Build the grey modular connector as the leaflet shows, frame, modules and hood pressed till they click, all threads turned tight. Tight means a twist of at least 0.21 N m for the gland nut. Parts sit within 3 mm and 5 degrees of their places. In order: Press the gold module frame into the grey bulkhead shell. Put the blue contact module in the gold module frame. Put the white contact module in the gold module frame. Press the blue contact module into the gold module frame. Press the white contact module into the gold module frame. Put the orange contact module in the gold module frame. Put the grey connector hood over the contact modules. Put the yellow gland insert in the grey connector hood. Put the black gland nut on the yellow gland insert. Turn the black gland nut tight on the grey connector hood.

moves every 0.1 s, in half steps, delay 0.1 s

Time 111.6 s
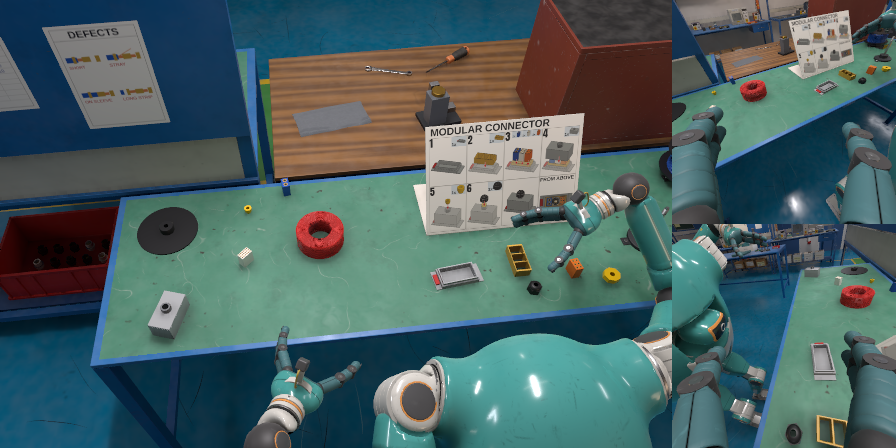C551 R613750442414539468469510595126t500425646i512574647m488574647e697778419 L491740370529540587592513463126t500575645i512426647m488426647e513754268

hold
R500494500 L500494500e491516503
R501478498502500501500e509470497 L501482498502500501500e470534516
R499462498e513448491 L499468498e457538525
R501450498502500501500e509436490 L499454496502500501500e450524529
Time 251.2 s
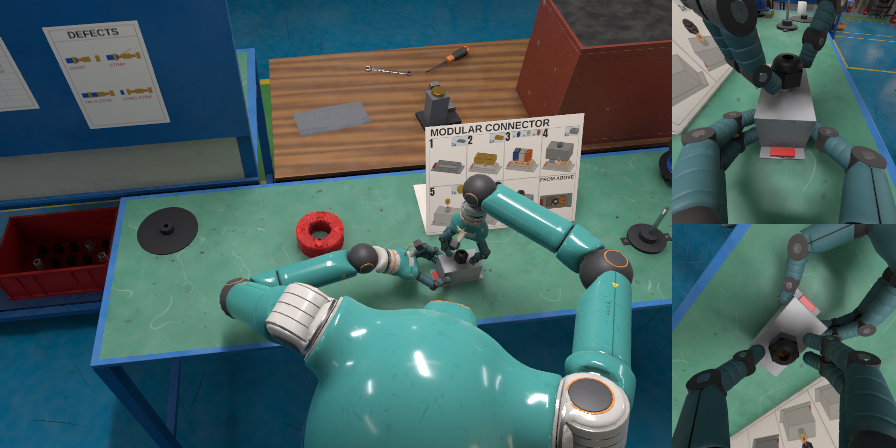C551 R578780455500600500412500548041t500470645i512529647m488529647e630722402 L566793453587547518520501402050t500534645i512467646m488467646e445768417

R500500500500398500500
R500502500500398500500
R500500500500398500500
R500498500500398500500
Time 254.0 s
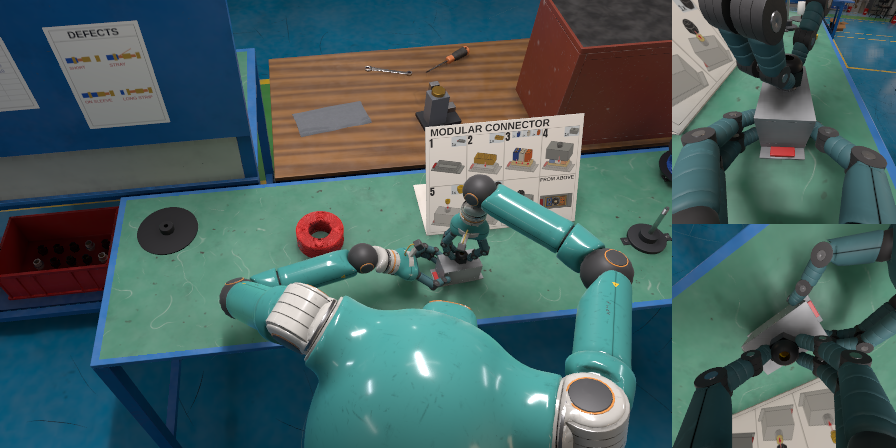C551 R578781455500600500411500545024t500480644i512520646m488520646e630722401 L566793453587547518520501402050t500534645i512467646m488467647e445768417

R500498500500608500500
R500498500500606500500
R500498500500606500500
R500498500500608500500t500534481e496504501
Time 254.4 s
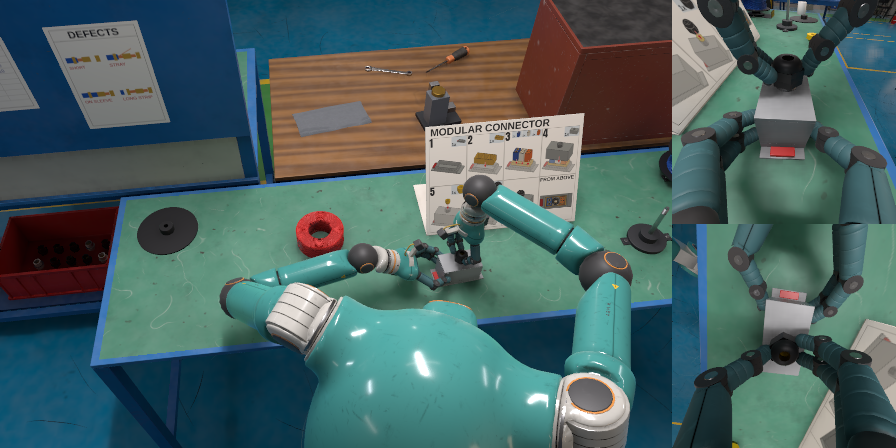C551 R578781455500600500470500595024t500480644i512520646m488520646e630723401 L566793453587547518520501402050t500534645i512467646m488467647e445768417

R500498500500608500500
R500498502500608500500
R500498500498608500500
R500498500500606500500
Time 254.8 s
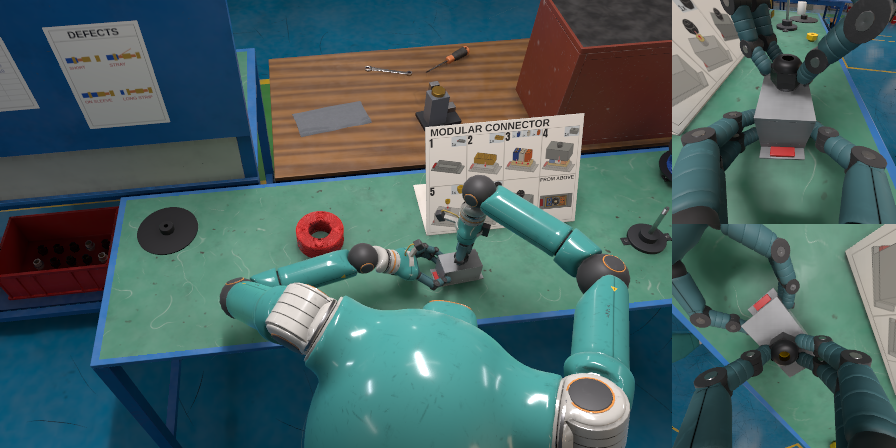C551 R578781455500600500548500588024t500479644i512520646m488520646e629725401 L566793453587547518520501402050t500534645i512467646m488467647e445768417

R500498500500582500500e500504500
R500498502500554500500t500533482i500473488m500478490
R500498502500528500500
R501498504500512500500t500531484i500475489m500481492
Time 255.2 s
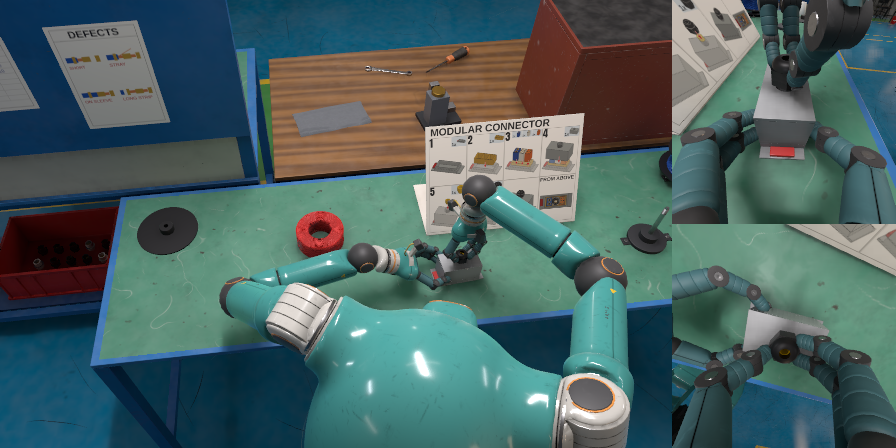C551 R578781455500600499589500545021t500480644i512520646m488516645e628727401 L566793453587547518520500402050t500533645i512467646m488467647e445768417

hold
hold
R500498502502520501500t500530485i500476490m500482493
R500498502502536501500
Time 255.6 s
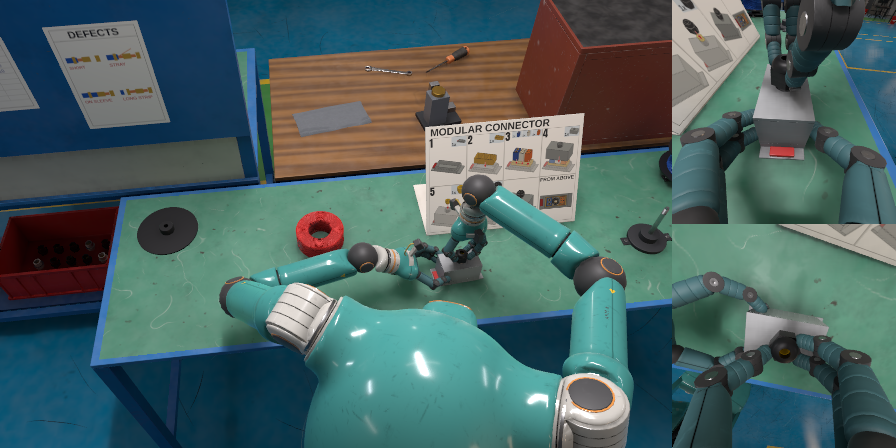C551 R578781455500600499591500541021t500480644i512520646m488516645e628727401 L566793453587547518520500402050t500533645i512466646m488466647e445768417

R501498504500530500500
R501498504500514500500
Rt500529486m500484493
hold
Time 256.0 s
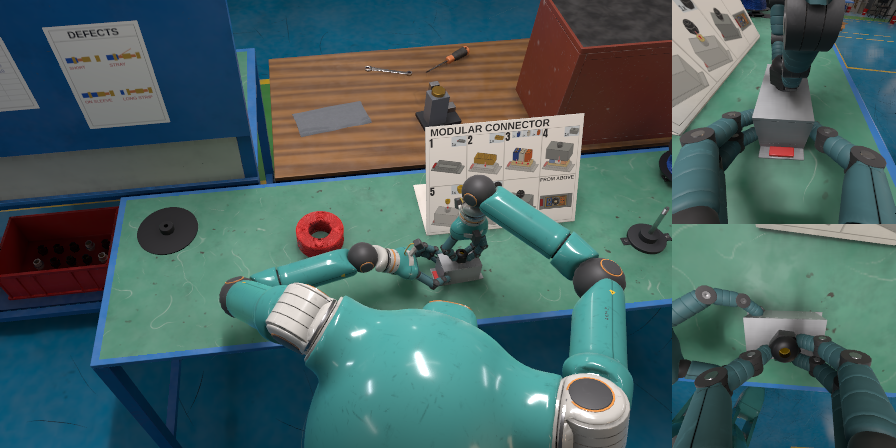C551 R578781455500600500597500526021t500480644i512520646m488516645e628728401 L566793453587547518520500402050t500533645i512466646m488466647e445767417

hold
Rt500515494i500488496m500492497 Lt500487497i500513497m500512498
Rt500500499i500499500m500499500 Lt500501500i500501500m500501500
Rt500499500i500501500m500501500 Lt500502500i500499500m500499500
Rt500498500i500502500m500503500 Lt500503500i500498500m500498500
Rt500498500i500504500m500504500 Lt500504500i500498500m500497500
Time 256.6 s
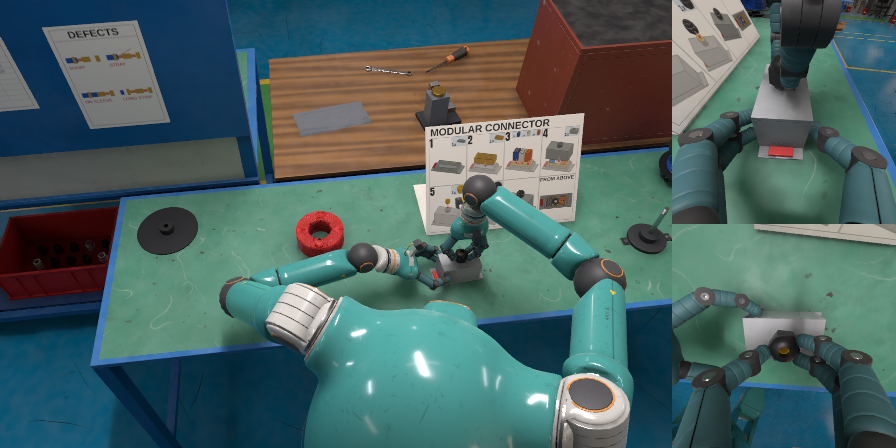C551 R578780455500600500597500524025t500477645i512521646m488517645e628728401 L566793453587547518520501402054t500534645i512463646m488463647e445768417

Rt500494500i500507500m500510500 Lt500508500i500493500m500494500
Rt500493500m500511501 Lt500509500i500492500m500493499
Rm500508501 Li500495500m500496499
Rt500498501 Li500499500m500498500
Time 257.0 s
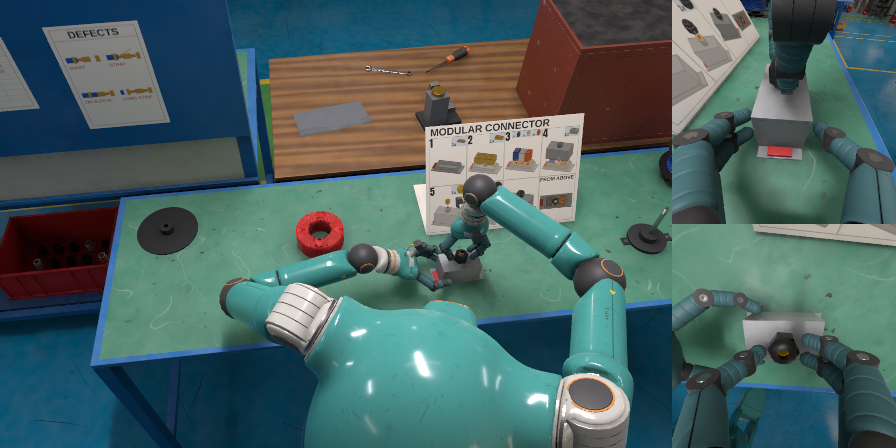C551 R578780456500600500597500524040t500470645i512528646m488527646e628728401 L566793453587547518520501402069t500543645i512456646m488457647e445768417

hold
hold
Rt500501500
Lm500501500
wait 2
R500480500t500491500i500509500m500509500 L483494496t500508501i500493500m500493500
R502458500t500486500i500514500m500514500 L466488494
R516440498 L454474494t500506500
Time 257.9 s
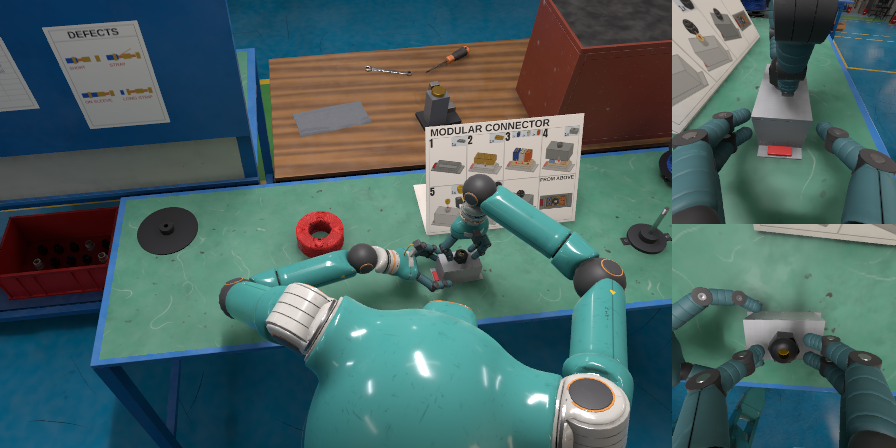C551 R578779455500600500597500524045t500468646i512530646m488531646e628727401 L564793453587547518520501402074t500546645i512455647m488455647e443767416

R533436499 L452460497500498498500
R544438502499498502500 L460454495
R545444506e527462492 L469452491500500500500
R538460512500500500500e518458496 L477458491500502502500
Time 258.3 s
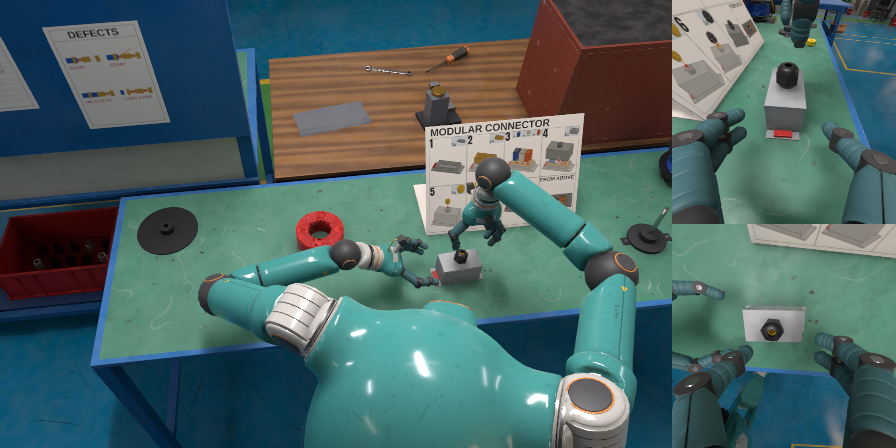C551 R584766455499600500597501525069t500456645i512542646m488542646e633721400 L555785451587546519521500402085t500552645i512450646m488450647e434759415

R528472516501502498500e508458500 L486468491
R515488511500502498500e502474501 L493482496
R505496503 L498494499
hold
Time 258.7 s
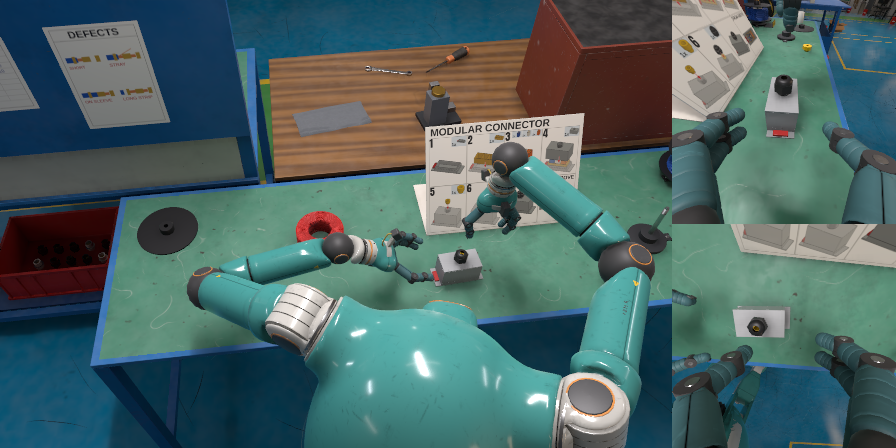C551 R590759458500600500597500524069t500456645i512542646m488542646e635713400 L551778450586547519521501402085t500552645i512449646m488450647e430754415

hold
hold
hold
hold
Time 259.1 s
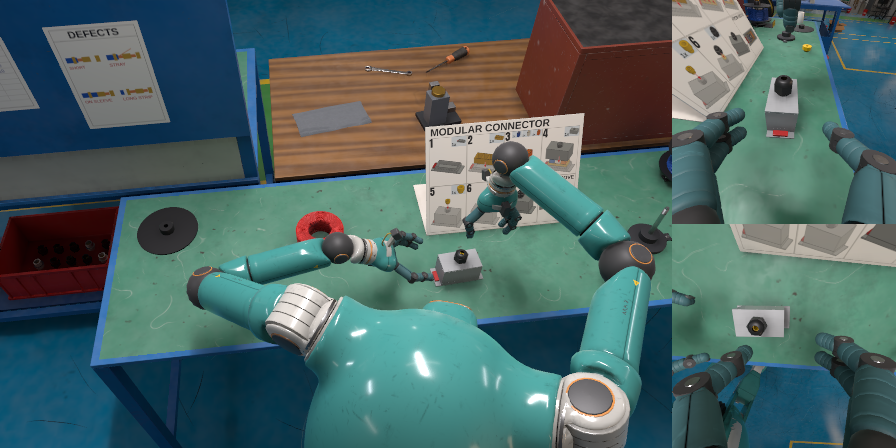C551 R590759458500600500597500524069t500456645i512542646m488542646e635713400 L551778450586547518521501402085t500552645i512449646m488450647e430754415

hold
hold
hold
hold
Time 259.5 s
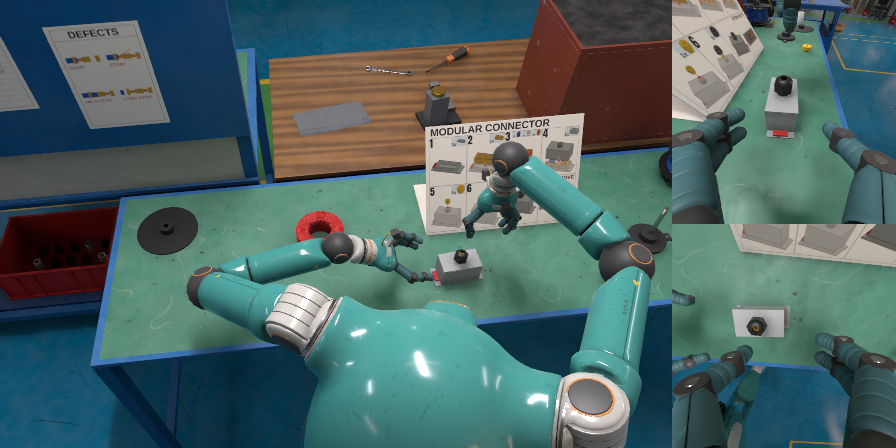C551 R590759458500600500597500524069t500456645i512542646m488542646e635713400 L551778450587547518521501402085t500552645i512449646m488450647e430754415

hold
hold
hold
hold
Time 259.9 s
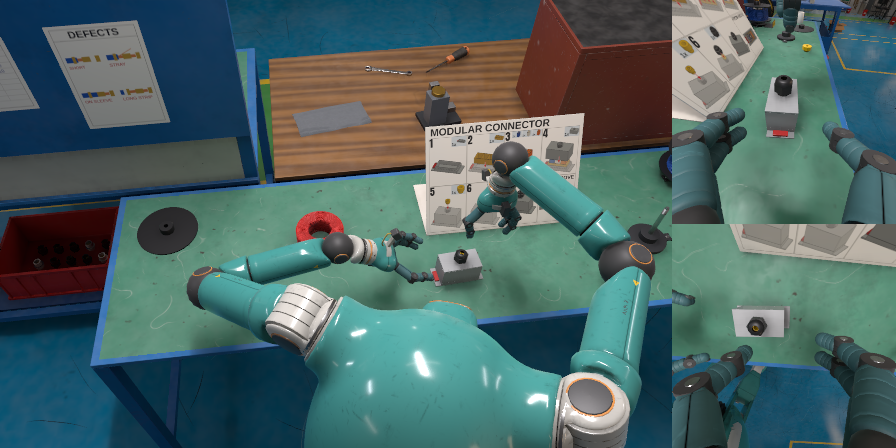C551 R590759458500600500597500524069t500456645i512542646m488542646e635713400 L551778450587547518521501402085t500552645i512449646m488450647e430754415

done
